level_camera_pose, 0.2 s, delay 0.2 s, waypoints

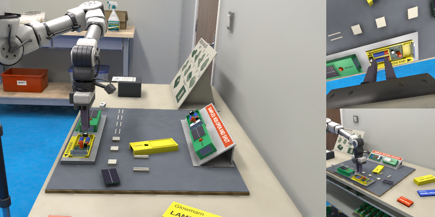R -226 440 1041, 0 100 0, 3 0 -100, 20. Base. Camera 1346, 2 33 94, 100 -5 0
R444610510500600500503500400020 B500500500

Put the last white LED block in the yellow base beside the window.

R444610540500600500505500400051
